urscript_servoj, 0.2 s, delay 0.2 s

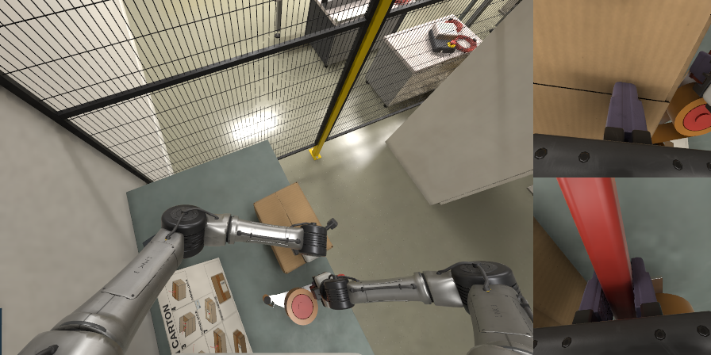R joints 27 44 -111 107 12 -52 -11, 137 -192 945, 1 11 -99, -94 -34 -5, 22. L joints 43 -1 -99 89 42 -84 32, 272 -122 1065, 0 0 -100, -90 -43 0, 0. Torso joints 718. Base. Head 0 69. Camera 216 0 1841, 36 0 -93, 0 -100 0
servoj([0.4730, 0.7651, -1.9324, 1.8659, 0.2177, -0.9157, -0.1991]) # right
rq_move(195) # right
servoj([0.7451, -0.0117, -1.7365, 1.5608, 0.7375, -1.4589, 0.5640]) # left
rq_move(255) # left
set_torso([0.718])
set_base([0.000, 0.000, 0.0000])
set_head([-0.0007, 1.1992])

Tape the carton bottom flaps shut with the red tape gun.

servoj([0.6040, 1.1038, -1.9822, 1.9197, 0.3032, -0.4513, -0.2834]) # right
rq_move(255) # right
servoj([0.7408, -0.0099, -1.7407, 1.5532, 0.7357, -1.4535, 0.5619]) # left
rq_move(254) # left
set_base([0.000, 0.000, -0.0001])
